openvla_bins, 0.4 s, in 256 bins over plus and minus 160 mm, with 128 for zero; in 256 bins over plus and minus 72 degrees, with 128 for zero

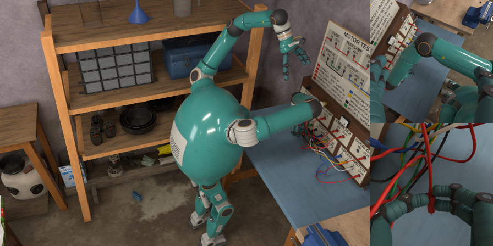R 663 69 1856, 19 88 44, -70 43 -56, 4, tips 0 -12 129, 12 9 130, -12 11 130. L 484 -234 1386, 42 85 32, -73 52 -43, 126, tips 0 75 145, 12 -74 147, -12 -74 147. Base. Camera 1350, 0 -75 -66

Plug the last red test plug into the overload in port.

149 135 66 139 165 166 0 128 128 128 128 128 128 128 128 128 128 128 128 128 128 128 255 128 128 128 128 128 128 128 128 128 128 128 128
